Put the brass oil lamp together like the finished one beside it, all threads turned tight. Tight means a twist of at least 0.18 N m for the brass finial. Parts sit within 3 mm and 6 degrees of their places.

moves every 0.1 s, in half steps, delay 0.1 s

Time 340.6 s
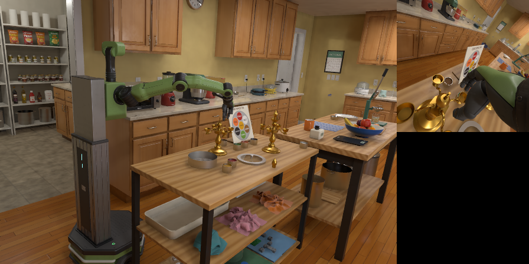C515 R550593714495600501537501593056t515511625i523584626m506578625r490540566e476536680

Rt500482498i494516497m500476457
Rm501492476
Rm501498491
Rm500500495
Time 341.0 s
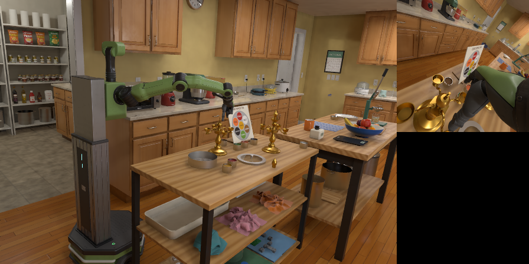C515 R550593714495600501537501593071t515488623i516606624m506543579r490540566e476536680

hold
R500486500t500509502i499492502
R503460500i499488502
R503436500t500508501i500492501
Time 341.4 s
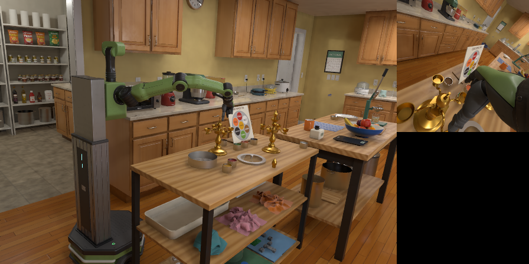C515 R550592714495600501537501593069t515490624i515604624m506543574r490540566e476536680

R501424502500502500500t500504500i500496500
R498428501t500503500i500497500
R497438502t500504500
R497458500i500497500
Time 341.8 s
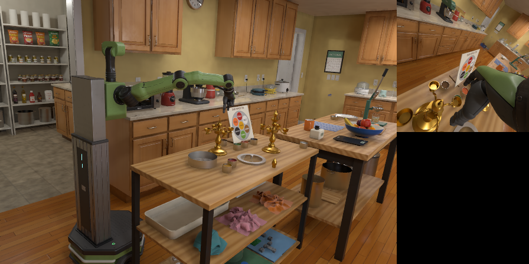C515 R550578714495600501538501593055t515498625i515594626m506543574r490540566e475533683

R497480500t500501500i500500499
Rt500503500i500497500
Rt500500499i500501500
hold
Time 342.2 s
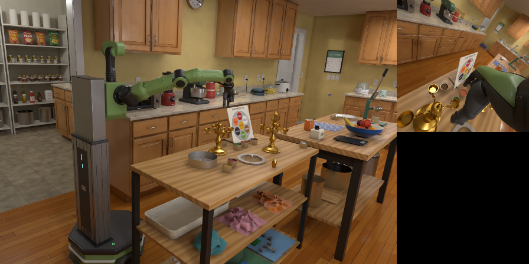C515 R549573714495600501538501593050t515502625i515591625m506543574r490540566e475531684

Rt500499500
hold
B504500502
B512500505
B522500508
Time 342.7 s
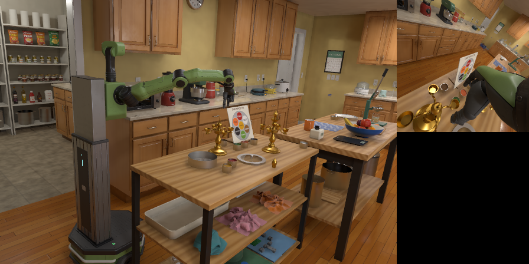C515 R550573715495600501538501593051t515501625i515592625m506543574r490540566e475532684

B531500511
B540501515
B547501518
R502500503 B554501519
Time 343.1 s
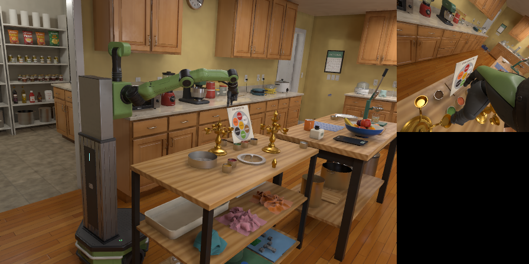C515 R559573732495600501534501594051t515502625i515592625m506543574r490540566e483532697

B560501519
R501500504 B565501523
B569502525
B572502526
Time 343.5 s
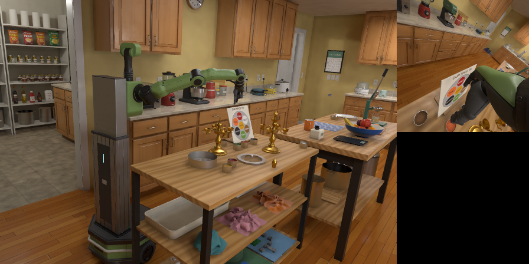C515 R573573764495600501529501596051t515502625i515592625m506543574r490540566e499531723

B574502526
B574502524
B573502525
B572502524
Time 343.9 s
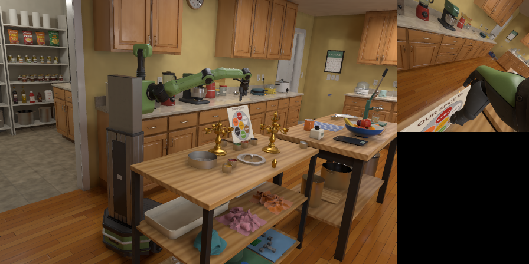C515 R588573805495600500521501598051t515502625i515592625m506543574r490540566e517531757

B569502524
B565501522
R499498498500500500500 B560501520
B554501519
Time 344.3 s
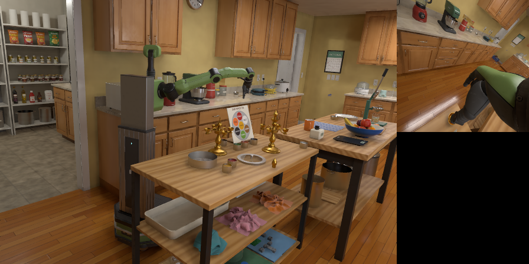C515 R599573842495600499515501599051t515502625i515592625m506543574r490540566e532531791

B546501518
R499498498 B538501513
B530500510
B521500507
